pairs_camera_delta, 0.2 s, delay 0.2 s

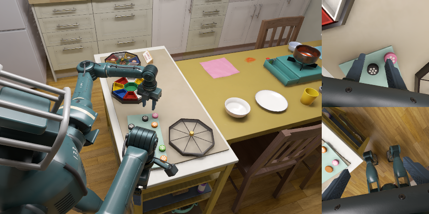R -55 231 739, -5 71 70, -18 68 -71, 110. L -61 -6 1239, -6 71 71, 91 33 -26, 42. Base. Camera 937, 5 -71 -70

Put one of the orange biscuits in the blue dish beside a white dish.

R: position x=+0 y=+0 z=+0 | L: position x=+30 y=+63 z=-48 rotation rx=+0.3 ry=-12.5 rz=-12.6 | base forward=+0 left=+0 turn_left=+0.0
